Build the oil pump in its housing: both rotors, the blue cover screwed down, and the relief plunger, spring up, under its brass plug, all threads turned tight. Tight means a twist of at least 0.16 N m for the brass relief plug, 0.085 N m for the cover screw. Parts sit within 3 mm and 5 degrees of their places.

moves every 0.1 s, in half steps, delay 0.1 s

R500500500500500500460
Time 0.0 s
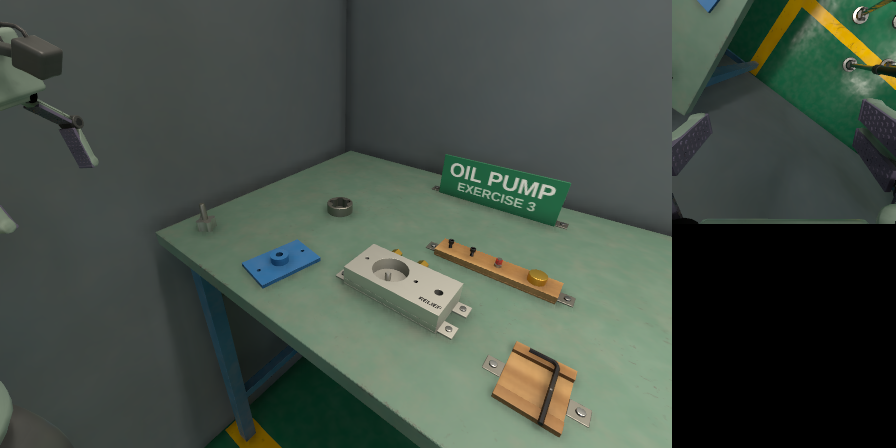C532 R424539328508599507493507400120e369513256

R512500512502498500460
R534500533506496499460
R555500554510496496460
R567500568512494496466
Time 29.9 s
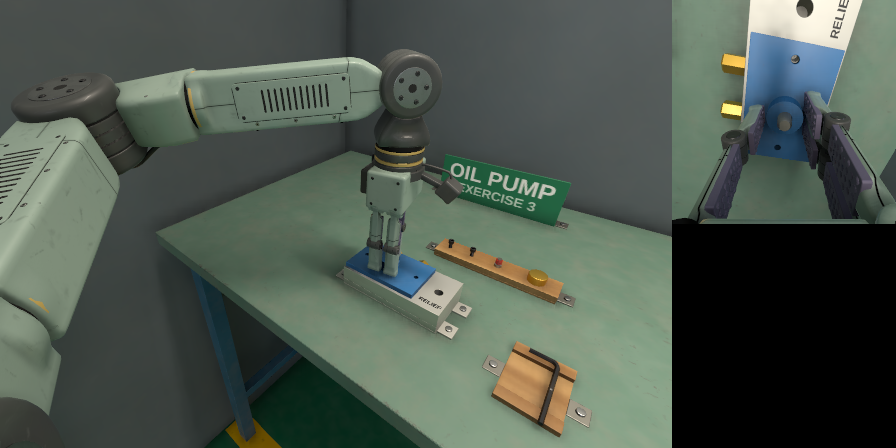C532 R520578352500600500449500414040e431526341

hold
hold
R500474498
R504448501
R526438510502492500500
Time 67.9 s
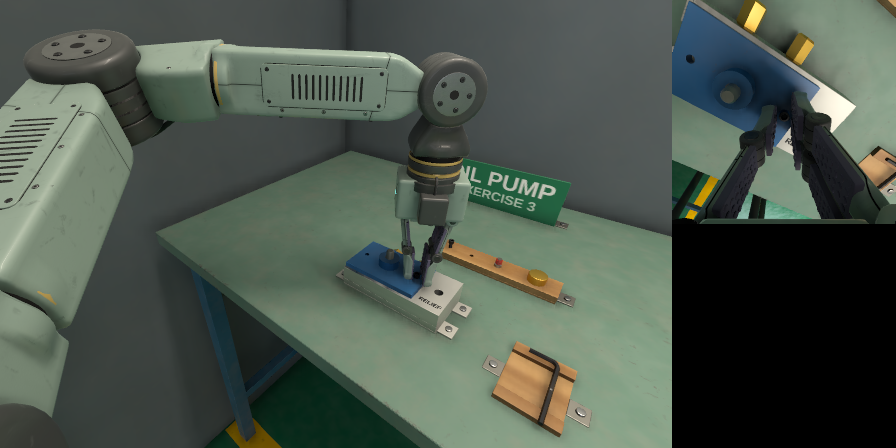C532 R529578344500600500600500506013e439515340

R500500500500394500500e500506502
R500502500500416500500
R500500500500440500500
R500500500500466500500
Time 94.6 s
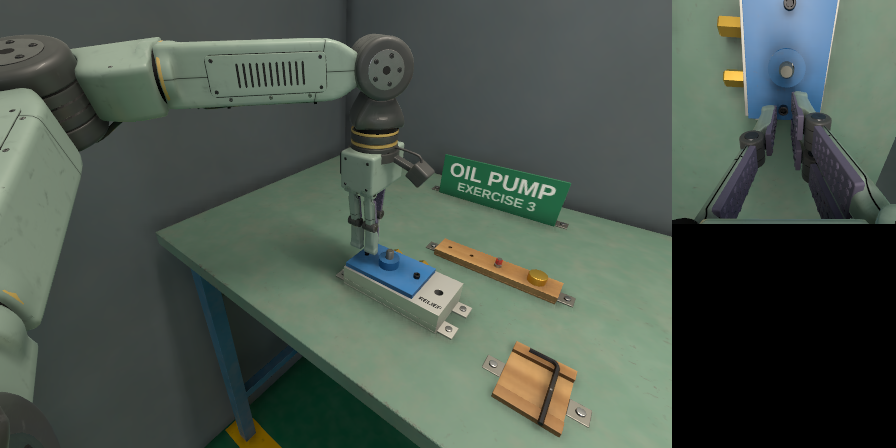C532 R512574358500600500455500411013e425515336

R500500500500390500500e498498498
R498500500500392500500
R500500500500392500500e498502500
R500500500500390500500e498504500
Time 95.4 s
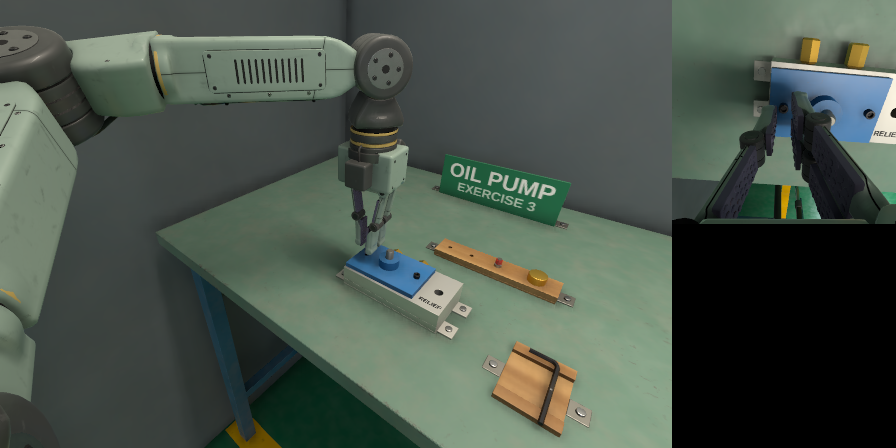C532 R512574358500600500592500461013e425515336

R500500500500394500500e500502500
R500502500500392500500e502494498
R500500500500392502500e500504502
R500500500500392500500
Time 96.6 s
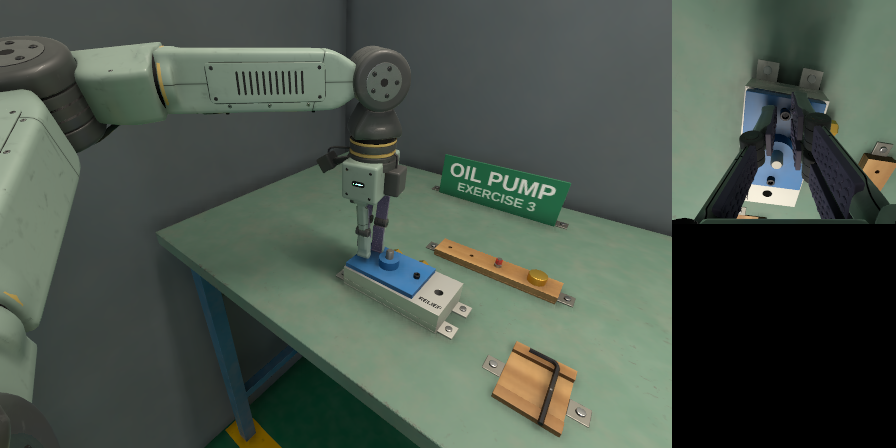C532 R512577358500600500550500587013e424517337

hold
hold
R500500502500516500487
R500500500500536500500
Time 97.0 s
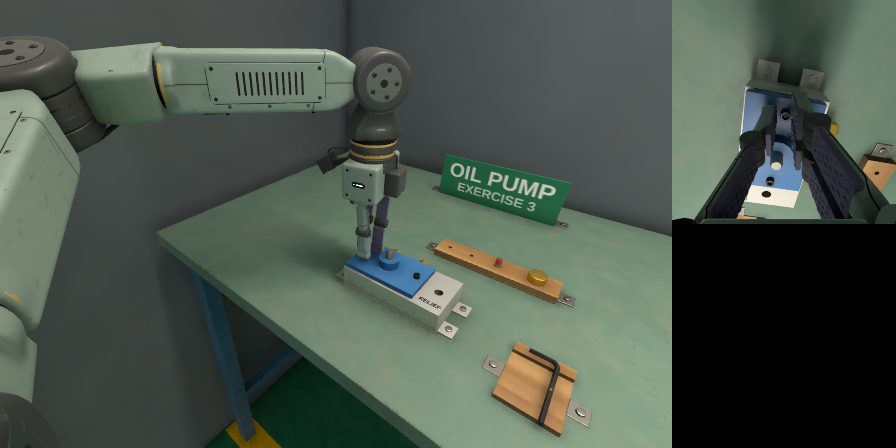C532 R512577358500600500553500585013e424517337

R500500500500566500500
R498500500500594500500
R498500502500608500500
R500500502500610500500
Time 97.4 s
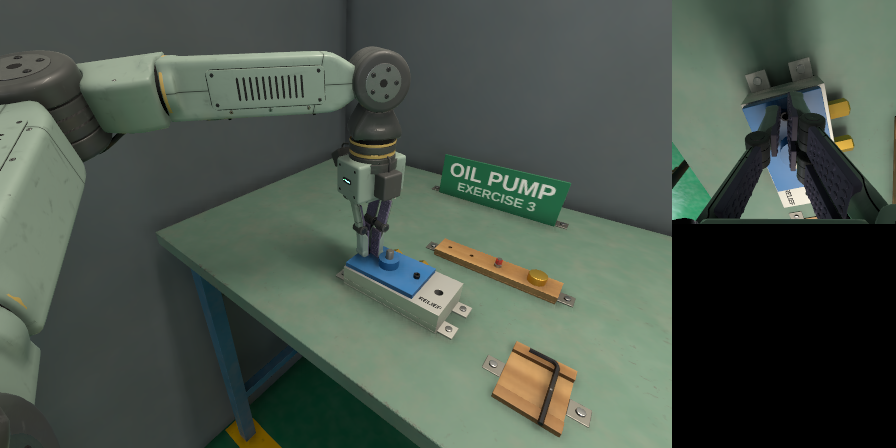C532 R512577358500600500596500529005e424522338

R500500502500610500500e499532508
R500500502500612500500
R500500502500608500500
R500500502500610500500
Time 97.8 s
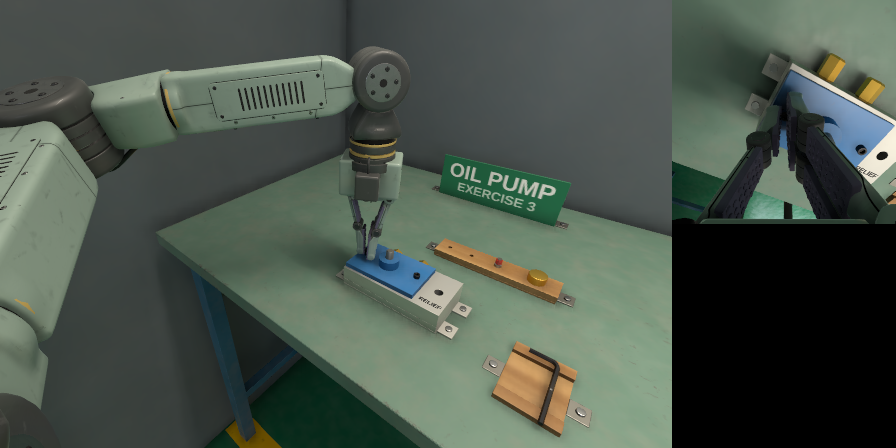C532 R512577359500600500591500459004e424527340

R500500502500610498500
R502500502500612500500
R502500502500608500500
R502500502500608500500e500490498
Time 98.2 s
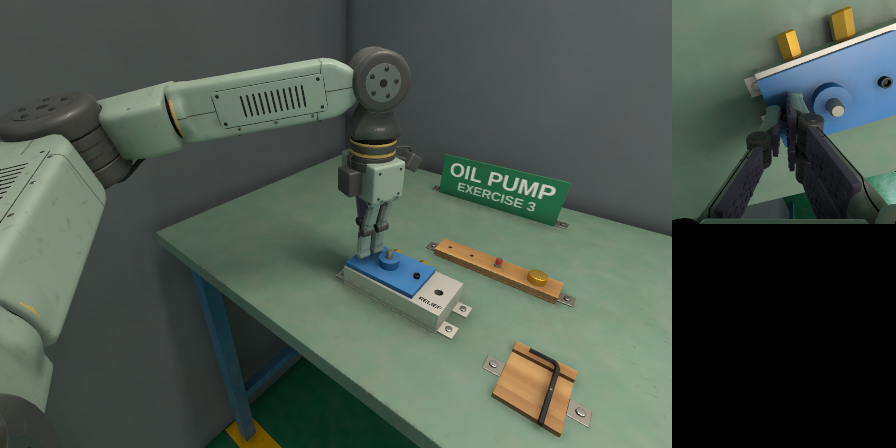C532 R512577359500600500532500405004e425531341

R502500502500610500500
R502500502500610500500
R502500500500608500500
R502500500500608500500e500490498
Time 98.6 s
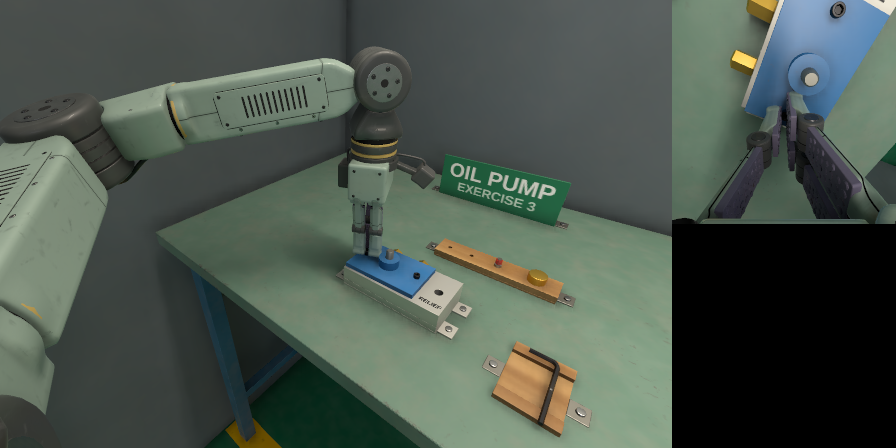C532 R513577359500600500452500412004e425532341

R502500500500608500500
R502500500500610500500
R502500500500610500500
R500500500500610500500e498502500
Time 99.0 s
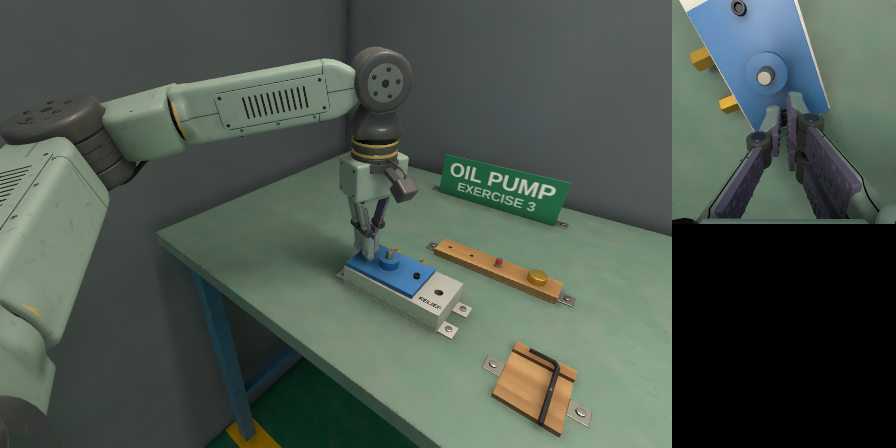C532 R513577359500600500401500484004e426532341

R500500500500608500500e497480496
R500500500500608500500
R500500500500612500500
R500500500500608500500
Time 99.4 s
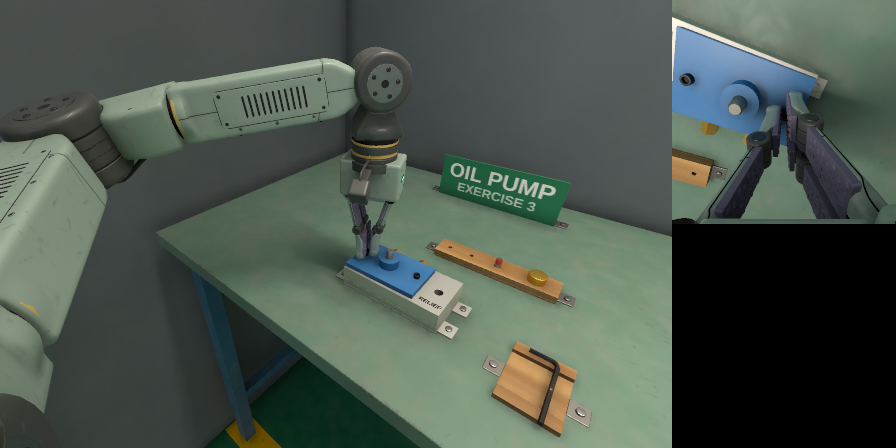C532 R513577358500600500415500552004e425531341

R500500500500602500500
R500500500500586500510
R500500500500550500507
R500500500500518500500
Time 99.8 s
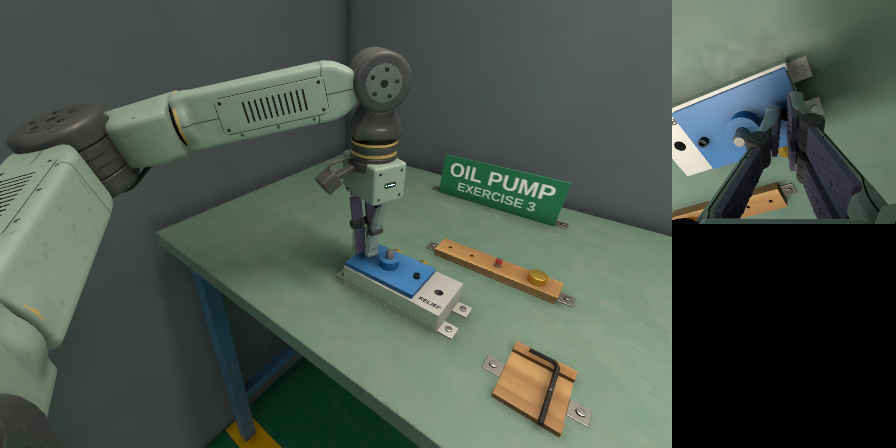C532 R513577358500600500459500591011e426534341

hold
hold
hold
R500486500500486500500
R500474500500468500500
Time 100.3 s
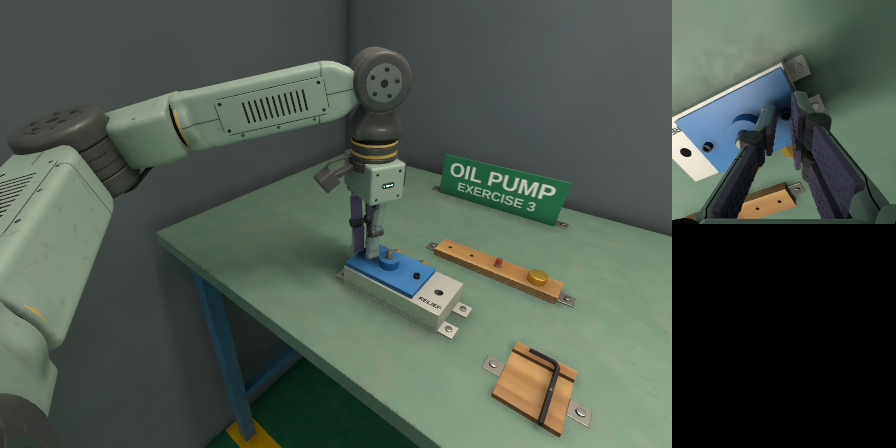C532 R513576358500600500457500590013e426533341

R500480500500438500500e499468494
R500494500500408500500e494444487
R500500500500394500500
R500498500500390500500
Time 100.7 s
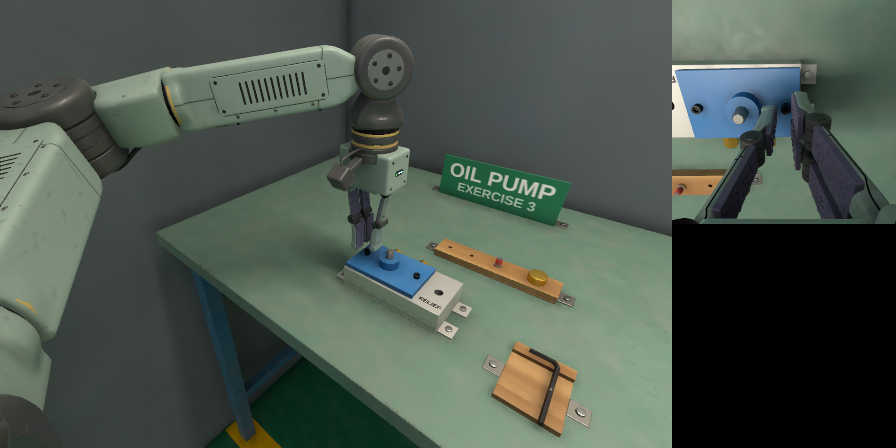C532 R513574358500600500409500541013e425524339

R500500500500388500500
R498500500500388500500
R500500500500390500500e497484494
R500500500500392500500
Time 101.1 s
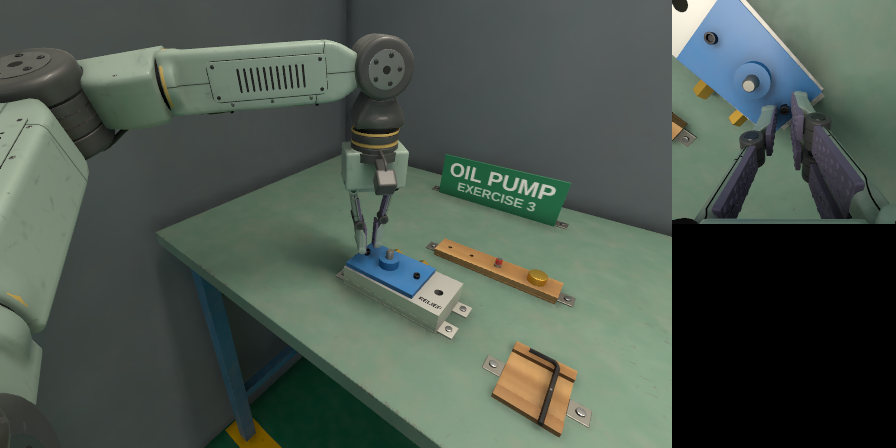C532 R512574358500600500404500471013e425519338

R500500500500392500500
R500500500500390500500
R500500500500390500500e499484494
R498500502502390500500e497494496
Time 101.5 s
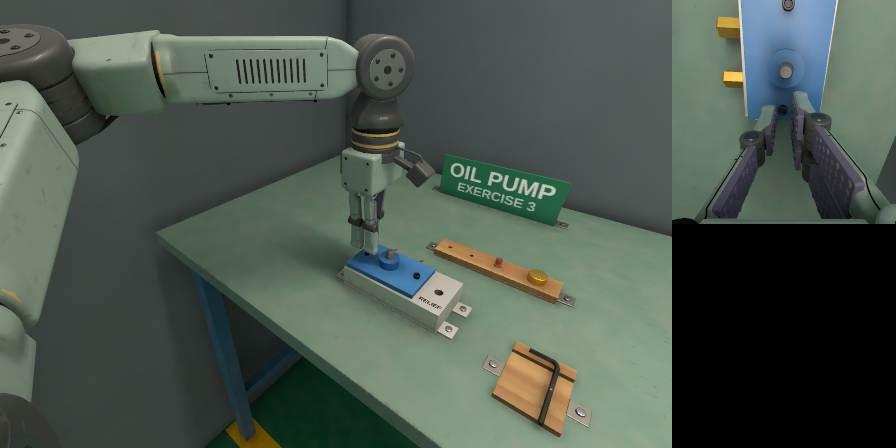C532 R513574358500600500456500410013e425514336

R498500500500390500500e498508502
R500500500500390500500
R500500500500392500500e498500500
R500500500500390500500e498508502
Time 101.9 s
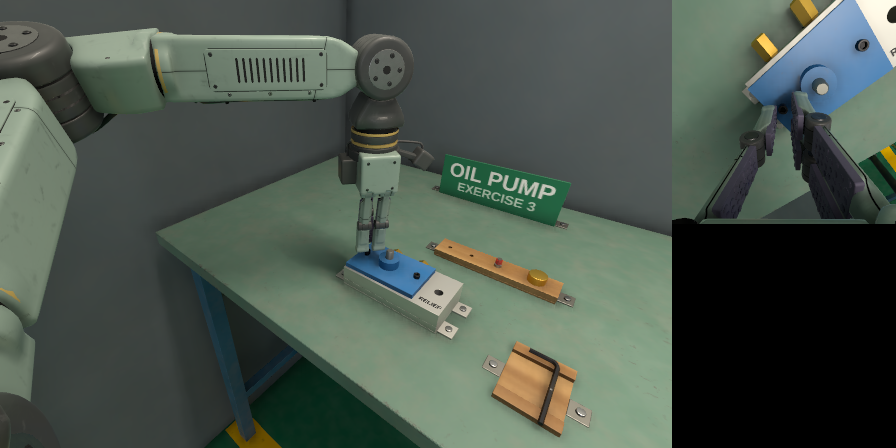C532 R512574358500600500544500410013e425514336

R500500500500392500500e498502500
R500500500500390500500e500506502
R500498500500390500500
R500500500500390500500e500500500
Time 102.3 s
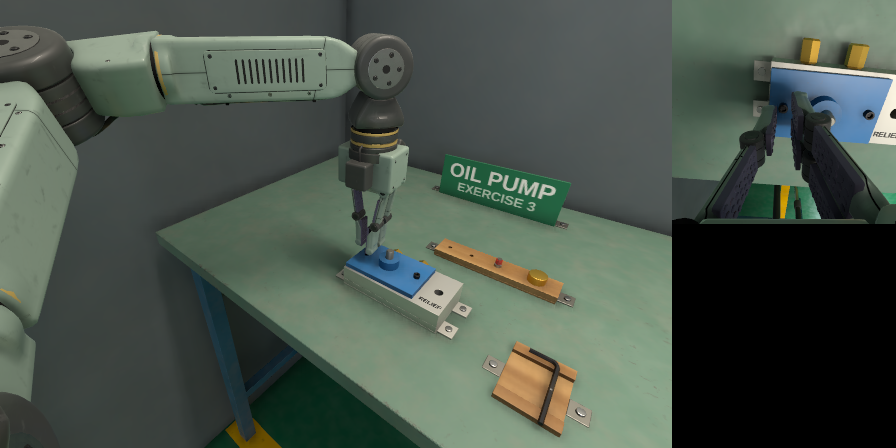C532 R512574358500600499592500461013e425515336

R498500500500392500500e500506502
R500502500500392500500
R500500500500390500500e500502500
R500498500500394500500e500506502
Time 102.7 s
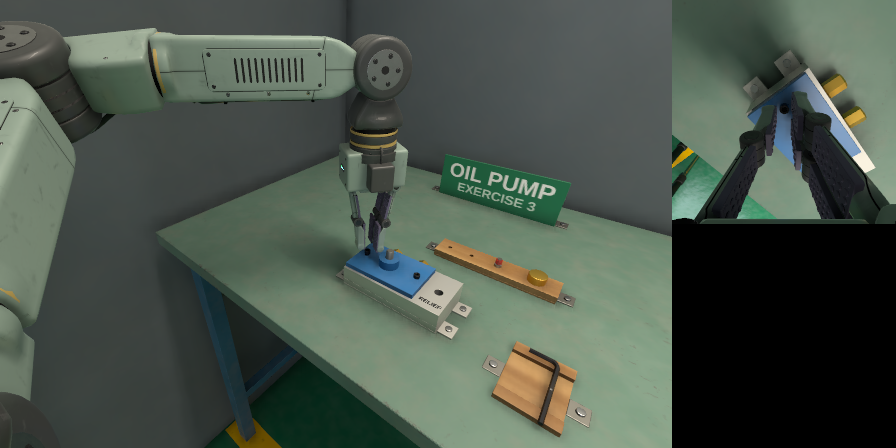C532 R512574358500600500591500541013e424515336

R500500500500410500500
R500502500500428502500
R500510500500448500500
R500518500500468500500
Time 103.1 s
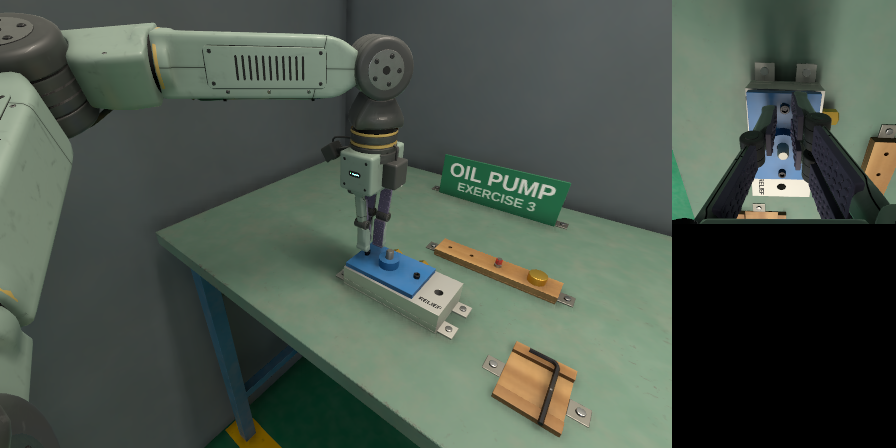C532 R512575358500600500556500583013e425512335

R498518500500480500500
R500512500500490500500
R500506500500496500500
hold
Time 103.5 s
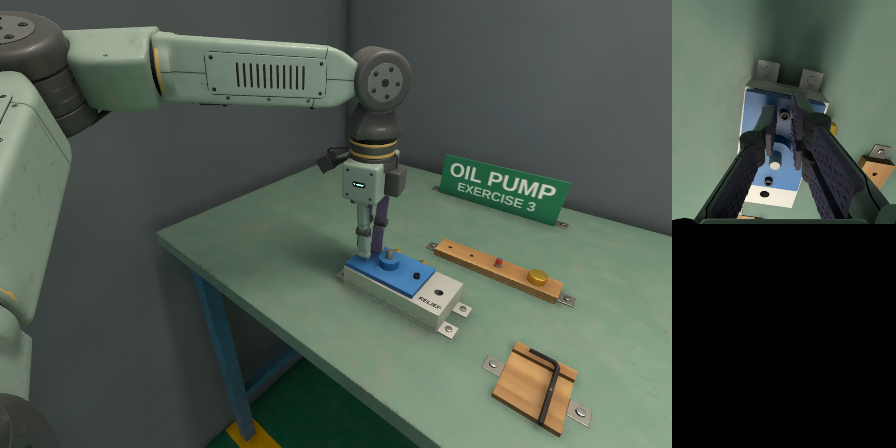C532 R512578358500600500548500588013e425512335

hold
hold
R500500500500516500487
R500500500500536500500
R500500500500566500500
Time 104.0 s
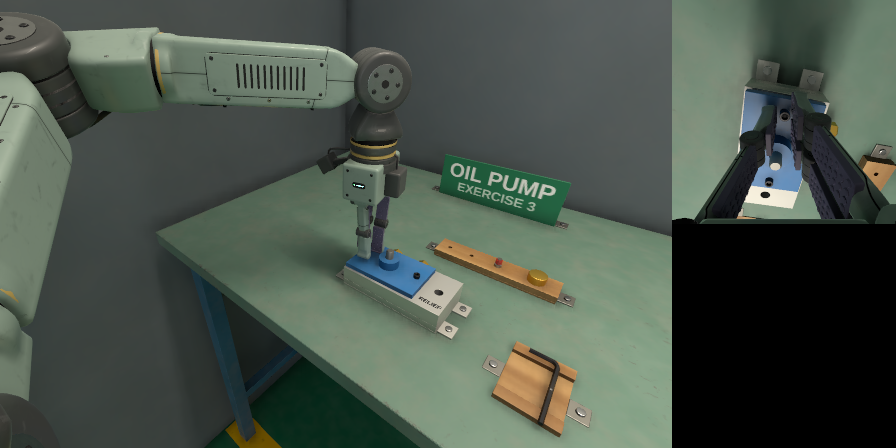C532 R512578358500600500558500581008e425514335

R498500500500594500500e496532511
R498500502500608500500
R500500502500610500500
R500500502500608500500
